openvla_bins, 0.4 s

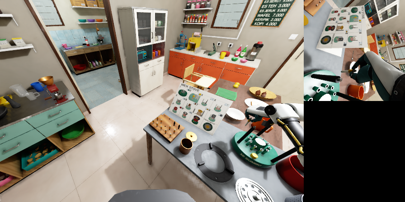R 617 114 634, 36 62 70, -37 -59 72, 1, tips 15 36 124, 16 57 126, 7 45 63, -10 43 56, -22 42 51. Base. Head -1 39. Camera 727, 0 -77 -64

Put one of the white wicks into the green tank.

184 145 115 128 150 146 1 128 128 128 128 128 128 128 128 128 128 128 128 128 128 128 128 128 128 128 128
